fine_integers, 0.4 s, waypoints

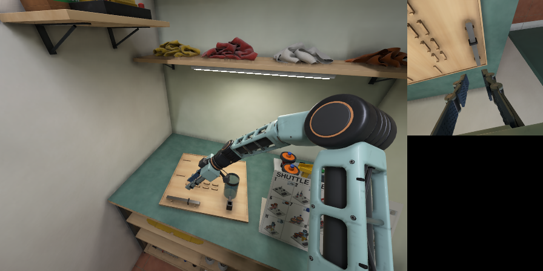R 425 379 164, -11 61 -78, -99 -16 1, 33. Base. Camera 3 165 756, 78 28 -56, 33 -94 0
42474,37917,16450,-20017,17052,7072,3287,0,0,0

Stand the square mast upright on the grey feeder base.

40350,41492,8393,-19607,17071,7175,3344,-1,14,0
